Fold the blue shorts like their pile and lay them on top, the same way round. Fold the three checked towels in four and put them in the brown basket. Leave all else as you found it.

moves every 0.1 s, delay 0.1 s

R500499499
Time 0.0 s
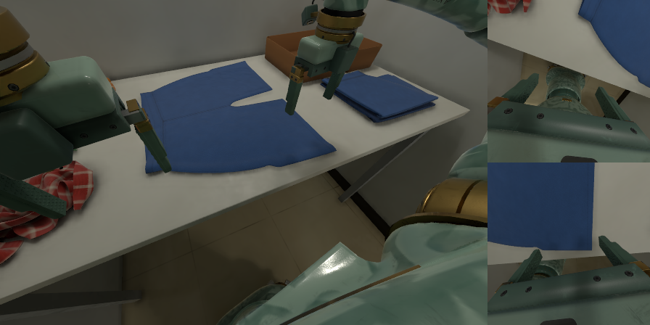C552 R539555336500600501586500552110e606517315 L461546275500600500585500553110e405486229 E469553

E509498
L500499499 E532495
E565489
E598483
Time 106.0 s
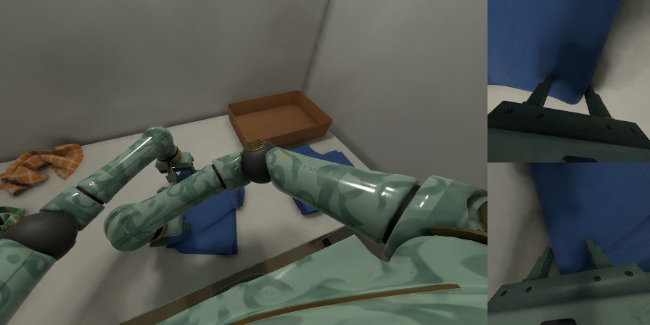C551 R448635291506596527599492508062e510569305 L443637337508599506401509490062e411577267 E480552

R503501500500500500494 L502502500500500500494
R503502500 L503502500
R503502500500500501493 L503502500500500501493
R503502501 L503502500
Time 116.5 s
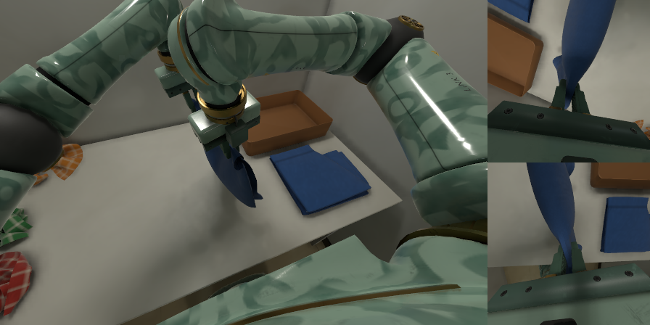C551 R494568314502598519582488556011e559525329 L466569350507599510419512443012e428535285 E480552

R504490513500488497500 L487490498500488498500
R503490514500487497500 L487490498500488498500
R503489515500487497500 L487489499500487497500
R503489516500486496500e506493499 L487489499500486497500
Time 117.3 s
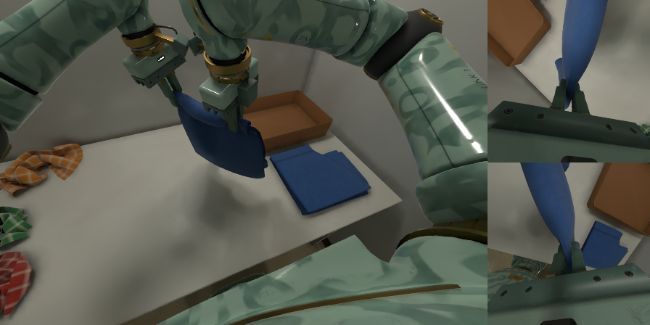C551 R496560328504598519552482584011e563523329 L455561349511598514449518416012e417530281 E480552

R500492521500482496500e500495499 L491492501500482496500
R499493522500482495500e499495499 L493492502501482496500
R498493523502482496500 L495492503502482497500
R497494524503482497500 L496493503503482498500
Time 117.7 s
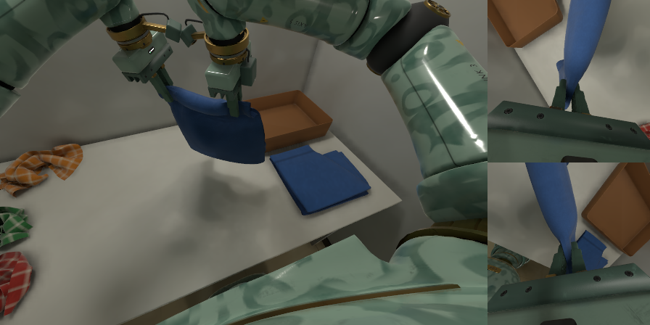C551 R496557337505598520528480594011e563521328 L451558350512598518474521406012e414528279 E480552

R496495526504481498500e496508502 L498494504504482499500
R494495527505481499500e496509502 L498495505504482499500
R494495527506481499500e493514503 L498495504504482498500
R493494526506482499500e491517503 L497494504505482499500
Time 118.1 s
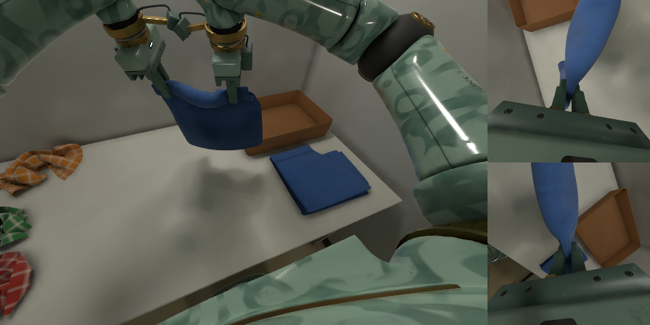C551 R494555348502597526501474597011e561524329 L450556352508596526500526404011e412526278 E480552

R493496526505483499500e492514502 L497495503505482499500
R492496527505483499500e492510501 L497495503504483499500
R492496527505483499500 L498496503504484499500
R492496526505484499500 L498497503504484499500
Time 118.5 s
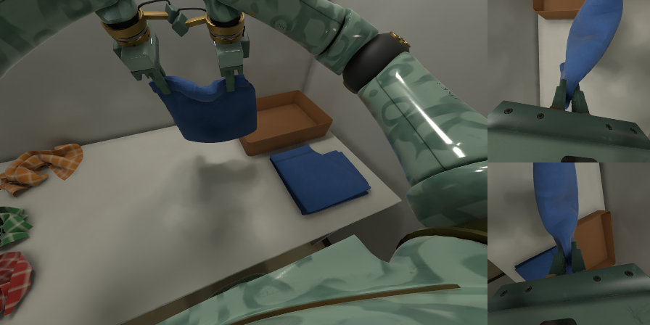C551 R490554360496595532476468592011e558530330 L449554354501594533524532409011e411524277 E480552

R491497524505485499500 L498497502504485499500
R491497524505486499500 L498496502504486499500
R491497523504486499500 L498496501503486499500
R491497522504487500500 L498497501503487499500
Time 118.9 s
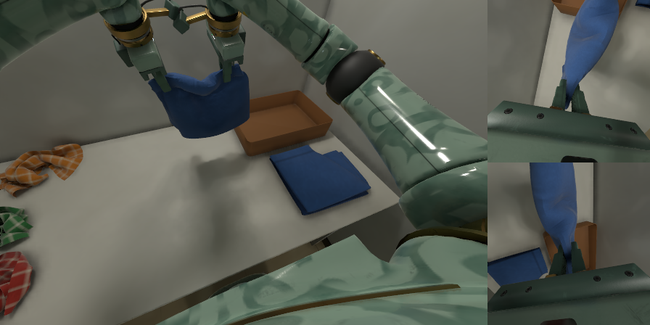C551 R487553371491593536457464583011e552536330 L448553355494592538544537418011e411522277 E480552

R491498521504488500500 L498498501503488499500
R491498520504488499500 L499498501503488500500
R491498518504489499500 L499498500503489500500
R491497518504489500500 L499498500503489499500
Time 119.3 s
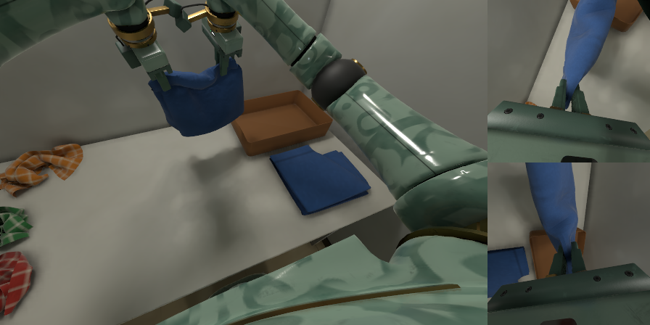C551 R483552380485592537442462572011e546539329 L447553356488591540558539429011e412520277 E480552

R491497518504489500500 L498498500503489499500
R491497517504490500500 L499498500503491500500
R494498510503494500500 L500498499502494500500
hold
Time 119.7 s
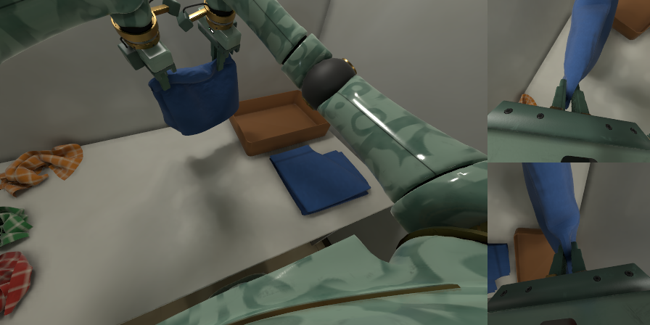C551 R479552388480590538433459562011e540539328 L446553356482589542567542439011e413518277 E480552

hold
hold
hold
hold
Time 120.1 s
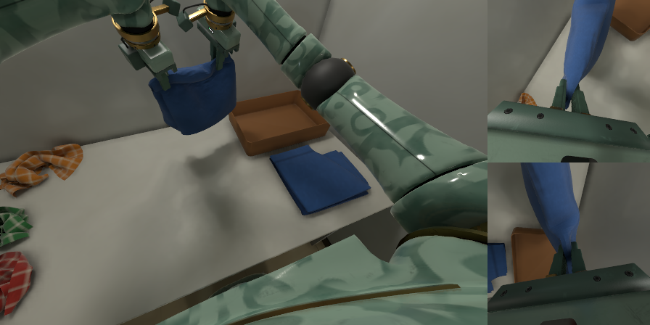C551 R479552388480590539432459561011e540538328 L446553356482589541568542440011e413518277 E480552

R501498499
hold
R500498499
hold
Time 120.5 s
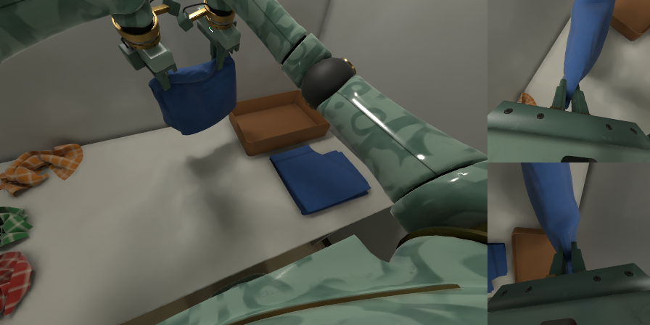C551 R479552388480590539432459561011e540538328 L446553356482589541568542440011e413518277 E480552

hold
hold
hold
B498498496
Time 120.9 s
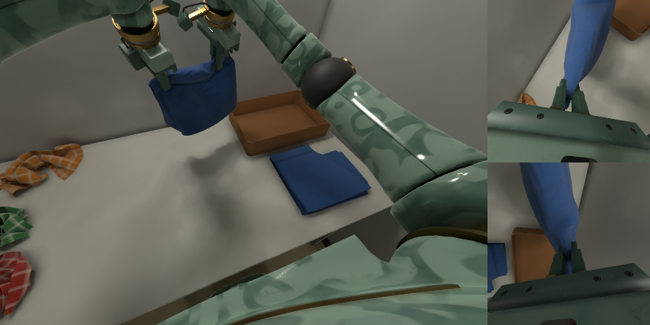C551 R479552388480590539432459561011e540538328 L446553356482589541568542440011e413518277 E480552

B494492485
B487483469
B480475453
L506497499 B475469442
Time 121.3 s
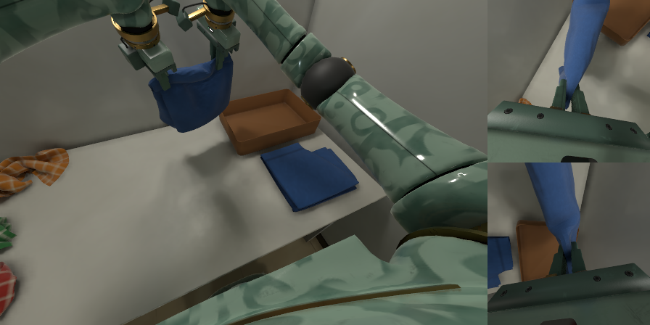C551 R479552388481590539432459561011e537538329 L447553356483589541568541440011e412518276 E480552

B472466435
B470465432
B470465433
B474468439
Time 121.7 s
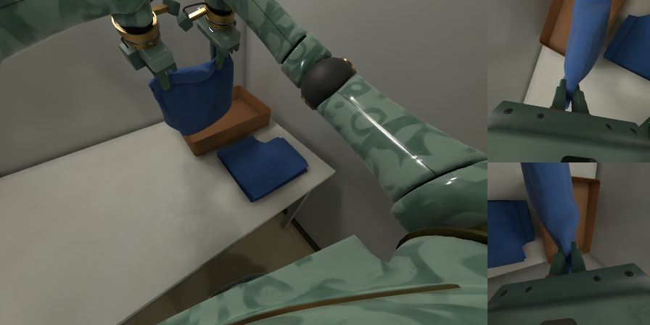C551 R479552388480590539432459561011e535538329 L446553356482589541568541440011e409518275 E480552

R500498499 B478473449
B484480462
B491489479
hold
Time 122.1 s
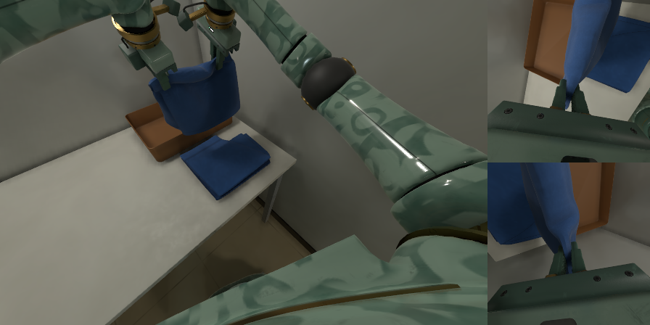C551 R479552388479590539432458560011e537538328 L446552356482589541568542440011e411518277 E480552

hold
hold
R501499500500501500500
hold
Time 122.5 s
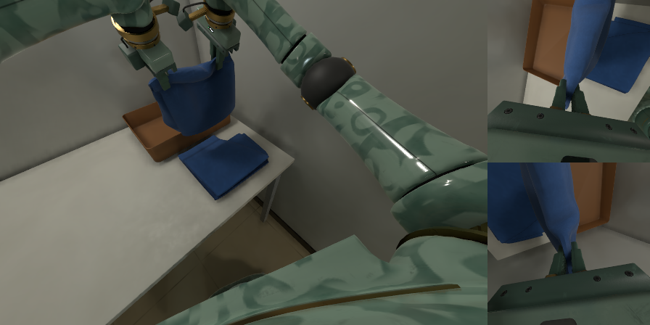C551 R479552388480590539432459561011e540538328 L446553356482589541569541440011e414518277 E480552

R501499499
hold
hold
hold
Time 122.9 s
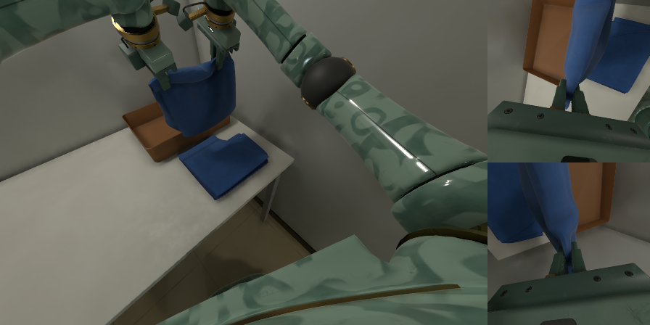C551 R479552388480590539432459561011e540538328 L446553356482589541568542440011e413518277 E480552

hold
L500499499
hold
hold
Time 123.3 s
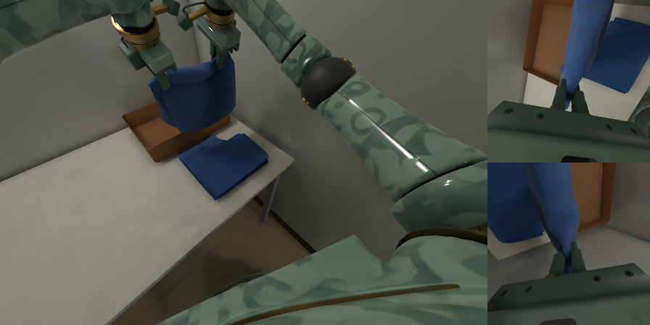C551 R479552388480590539432459561011e540538328 L446553356482589542568542440011e413518277 E480552

hold
hold
hold
hold
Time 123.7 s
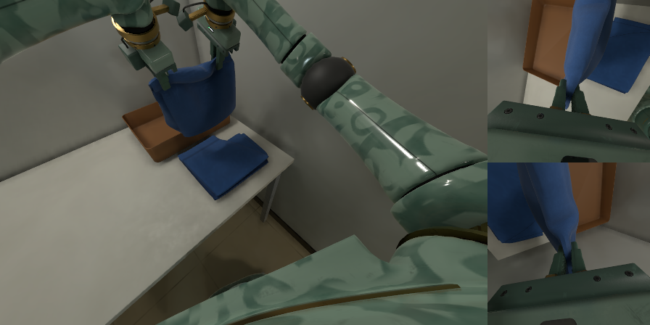C551 R479552388480590539432459561011e540538328 L446553356482589541568542440011e413518277 E480552

hold
hold
hold
hold
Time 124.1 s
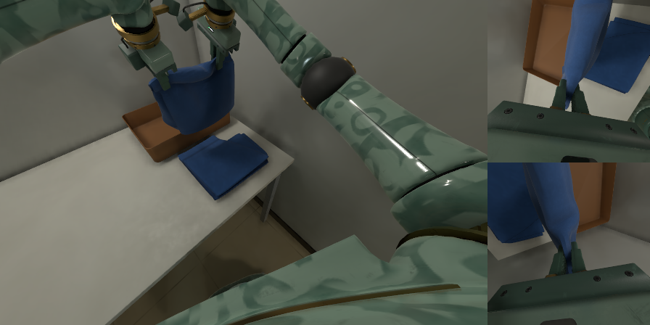C551 R479552388480590539432459561011e540538328 L446553356482589541568542440011e413518277 E480552

hold
hold
hold
hold
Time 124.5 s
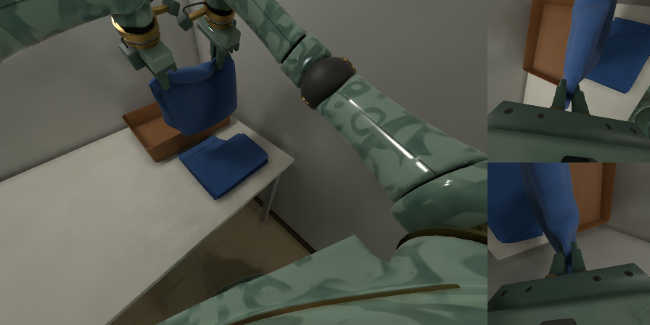C551 R479552388480590539432459561011e540538328 L446553356482589541568542440011e413518277 E480552

hold
hold
hold
hold
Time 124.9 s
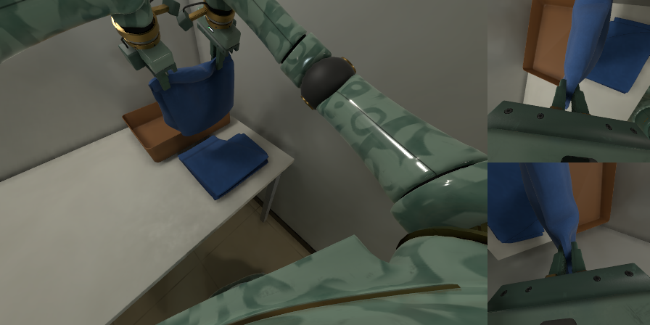C551 R479552388480590539432459561011e540538328 L446553356482589541568542440011e413518277 E480552

hold
hold
hold
hold
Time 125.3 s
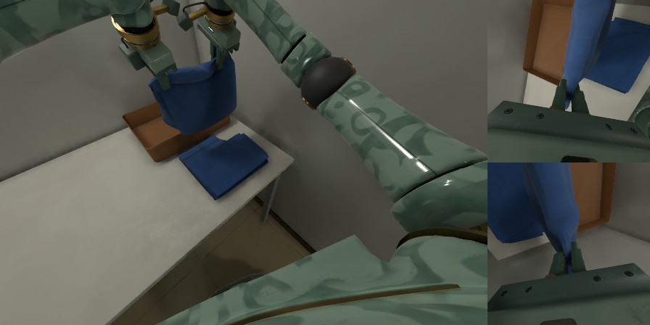C551 R479552388480590539432459561011e540538328 L446553356482589541568542440011e413518277 E480552

hold
hold
hold
hold
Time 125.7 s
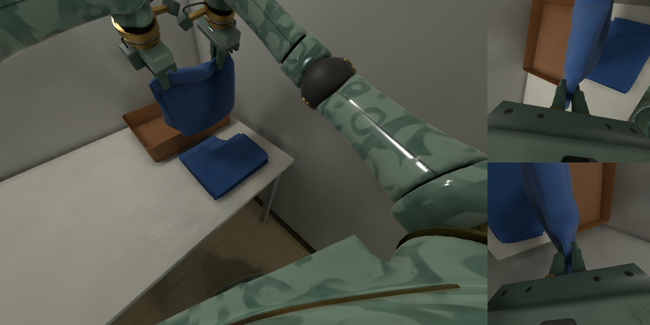C551 R479552388480590539432459561011e540538328 L446553356482589541568542440011e413518277 E480552

hold
hold
hold
hold
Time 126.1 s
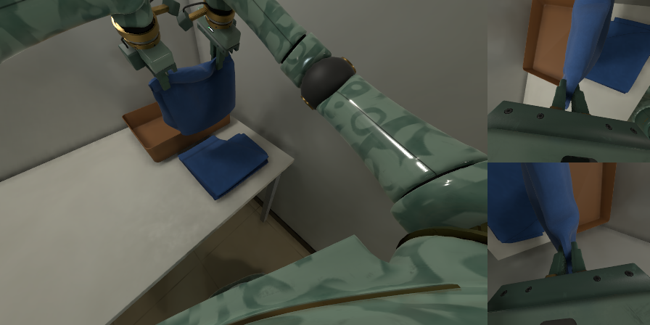C551 R479552388480590539432459561011e540538328 L446553356482589541568542440011e413518277 E480552

hold
hold
hold
hold
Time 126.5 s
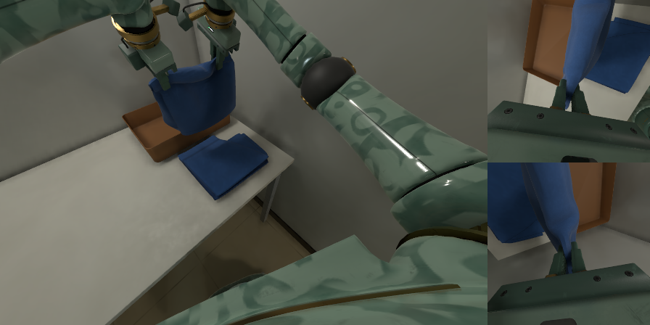C551 R479552388480590539432459561011e540538328 L446553356482589541568542440011e413518277 E480552

hold
hold
hold
hold
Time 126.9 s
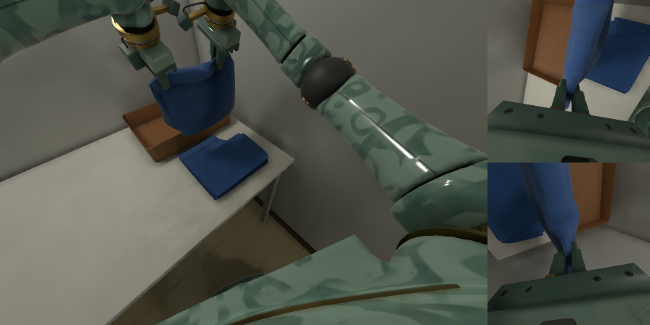C551 R479552388480590539432459561011e540538328 L446553356482589541568542440011e413518277 E480552

hold
hold
hold
hold
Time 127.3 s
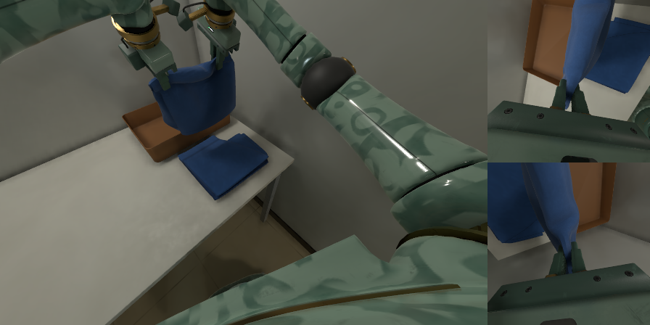C551 R479552388480590539432459561011e540538328 L446553356482589541568542440011e413518277 E480552

hold
hold
R500500500 L500500500
R498507503 L498506503
